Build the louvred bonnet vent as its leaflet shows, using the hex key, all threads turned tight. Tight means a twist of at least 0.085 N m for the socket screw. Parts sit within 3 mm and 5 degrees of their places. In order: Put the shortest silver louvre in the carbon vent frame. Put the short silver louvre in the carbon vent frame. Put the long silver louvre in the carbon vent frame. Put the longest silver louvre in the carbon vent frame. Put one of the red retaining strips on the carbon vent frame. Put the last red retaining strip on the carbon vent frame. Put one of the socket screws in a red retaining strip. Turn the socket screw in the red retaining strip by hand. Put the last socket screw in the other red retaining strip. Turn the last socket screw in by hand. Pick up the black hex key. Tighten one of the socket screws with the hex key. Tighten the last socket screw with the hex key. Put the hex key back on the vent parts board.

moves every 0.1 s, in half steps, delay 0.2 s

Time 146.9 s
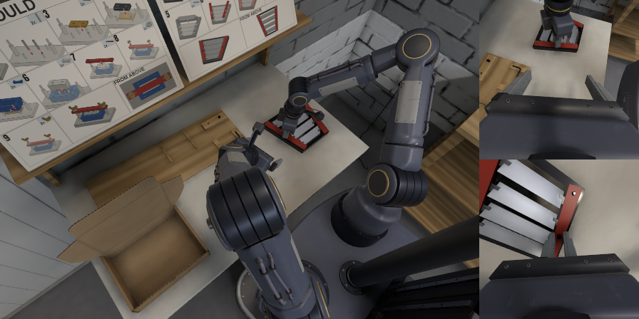C561 R556729402500600500478500402016e620625397 L531698365543571555579500438110e510596282

hold
hold
R501498498500500500494
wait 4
R499498497502500501497
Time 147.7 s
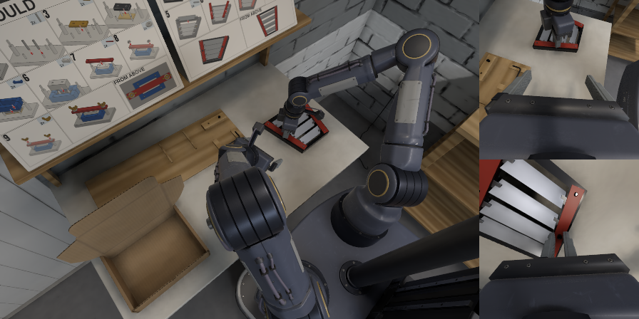C561 R556728402500600500478500402013e620625397 L531698365543571555579500438110e510596282

hold
R501498498500500500497
R501498498500510500500
R501498498500552500500
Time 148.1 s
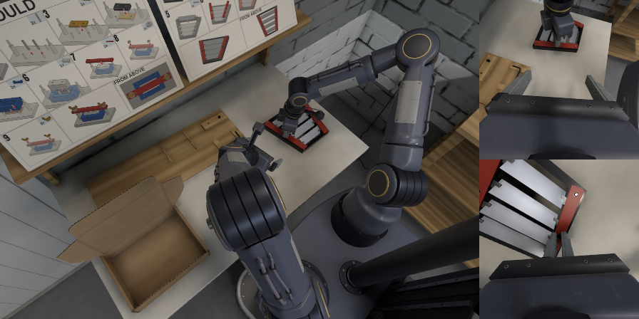C561 R556728402500600500478500402009e620625397 L531698365543571555579500438110e510596282

R501498498500592500500e487488494
R501498498500614500500
R501498498500616500500
R501498498500618500500
